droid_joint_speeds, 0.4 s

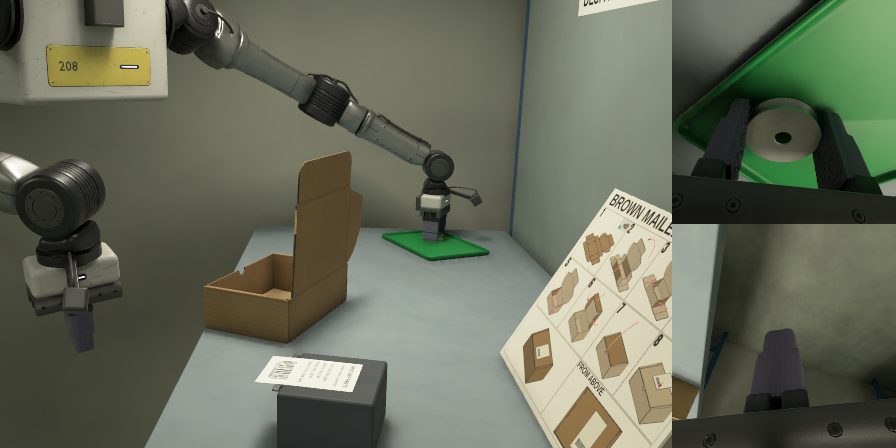R joints 57 48 -76 84 -102 77 -130, 532 -317 932, -8 12 -99, -29 -95 -9, 0. L joints 24 63 -41 33 88 -62 -25, 329 774 839, 0 0 -100, 29 -96 0, 52. Torso joints 472. Base. Camera 1270 -724 1253, -63 74 -22, 76 65 2

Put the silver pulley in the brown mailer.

[0.00, 0.00, 0.00, -0.01, 0.00, 0.00, -0.01, 1.00, -0.37, 0.61, -0.09, 1.12, 0.23, 0.07, 0.70, 0.56, 0.002, 0.000, 0.000, 0.000]
